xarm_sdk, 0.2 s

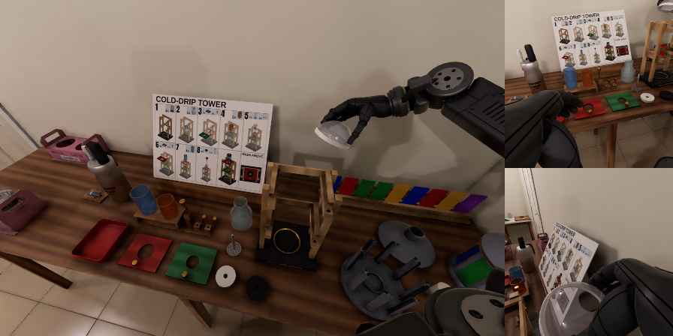R 459 -352 355, -8 68 -73, 98 19 7, 73, tips 13 -3 105, 18 81 106, 3 82 106, -10 78 103, -23 79 90. L 255 380 233, -22 -53 -82, -92 39 0, 81, tips 13 22 96, 18 -101 97, 4 -101 98, -10 -102 95, -23 -98 78. Base. Head -18 42. Camera 131 -26 602, 71 -23 -67, -31 -95 0
right.set_servo_cartesian([458.7, -352.4, 354.6, 174.6, -42.7, 104.7])
right.set_gripper_position(766)
right.move_thumb(12.8, -3.3, 104.9)
right.move_index(17.5, 81.3, 105.6)
right.move_middle(3.3, 82.5, 105.5)
right.move_ring(-10.3, 78.1, 102.5)
right.move_little(-23.1, 79.4, 89.6)
left.set_servo_cartesian([255.5, 380.5, 233.3, 179.9, -35.0, -112.8])
left.set_gripper_position(850)
left.move_thumb(12.9, 22.1, 96.3)
left.move_index(17.8, -101.3, 97.0)
left.move_middle(3.7, -101.4, 98.1)
left.move_ring(-10.1, -102.4, 94.8)
left.move_little(-23.5, -97.7, 78.1)
base.move(0.0, 0.0, 0.0)
head.move(-18.0, 42.0)

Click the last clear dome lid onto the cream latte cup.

right.set_servo_cartesian([410.6, -306.3, 371.4, 179.6, -47.6, 100.4])
right.set_gripper_position(607)
right.move_thumb(12.7, 1.4, 105.4)
right.move_index(17.5, 79.8, 106.1)
right.move_middle(3.3, 81.0, 105.6)
right.move_ring(-10.3, 79.1, 102.7)
left.set_servo_cartesian([255.2, 380.7, 233.3, 180.0, -35.0, -112.8])
left.move_thumb(12.8, 22.3, 96.1)
left.move_index(17.8, -101.6, 96.8)
left.move_middle(3.7, -101.7, 97.6)
left.move_ring(-10.0, -103.2, 94.2)
left.move_little(-23.7, -99.1, 76.3)
